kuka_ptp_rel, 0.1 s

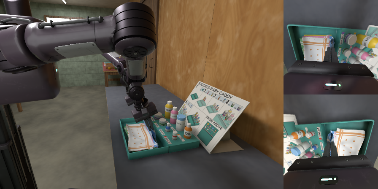R joints 102 35 -124 108 -58 -20 80, 509 -165 115, 35 -6 -94, -92 17 -35, 2. L joints 95 18 -115 92 -57 -16 63, 545 29 116, 35 -7 -93, 92 -17 36, 2. Torso joints 763. Base. Camera 195 -695 493, 42 85 -32, 90 -44 1

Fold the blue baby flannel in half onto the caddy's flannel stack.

R: PTP_REL {A1 0.13, A2 0.11, A3 0.07, A4 0.43, A5 -0.22, A6 -0.09, A7 0.29}
R: GRIP(0.0)
L: PTP_REL {A1 0.07, A2 0.17, A3 0.07, A4 0.54, A5 -0.17, A6 -0.21, A7 0.31}
L: GRIP(0.0)
